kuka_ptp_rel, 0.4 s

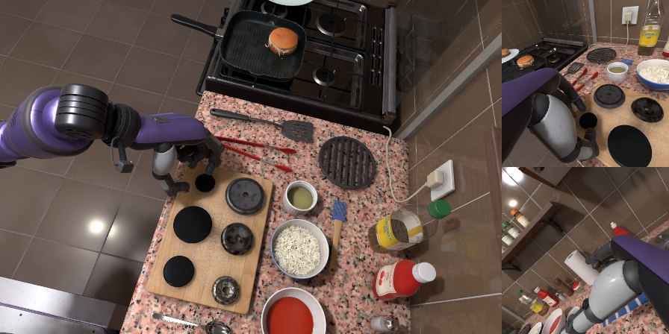R joints 7 15 -16 128 24 -44 78, 724 -83 232, 37 91 -19, 93 -37 4, 168, tips 26 -18 216, 37 182 218, 7 183 219, -22 184 213, -49 181 180. L joints -6 22 23 139 15 -95 57, 574 586 70, 33 -24 -91, -60 -80 0, 30, tips 28 -43 199, 28 -122 202, 11 -76 130, -17 -71 115, -37 -68 104. Torso joints 519. Camera 679 238 889, 2 46 -89, 97 20 13

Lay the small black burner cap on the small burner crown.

L: PTP_REL {A1 -0.16, A2 -0.09, A3 0.06, A4 -1.09, A5 -0.05, A6 1.22, A7 -0.34}
L: GRIP(30.4)
L: SET_thumb({thumb_x 0.3, thumb_y -0.4, thumb_z 1.1})
